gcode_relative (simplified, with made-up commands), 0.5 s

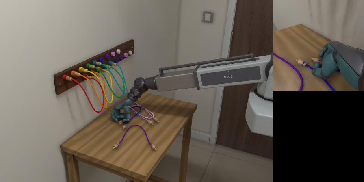R 746 134 6, -21 45 -87, 95 29 -8, 9, tips 17 28 104, 18 67 105, 6 36 87, -8 31 78, -18 32 70. Base. Camera 149 1295 784, 36 -83 -42, -91 -40 1

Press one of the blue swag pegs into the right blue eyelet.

G91 G1 X-0.3 Y0.0 Z-10.8 A0.0 B0.0 C0.0 S0.4
M100 (thumb) 0.0 5.1 0.0
M100 (index) 1.0 -7.3 -1.0
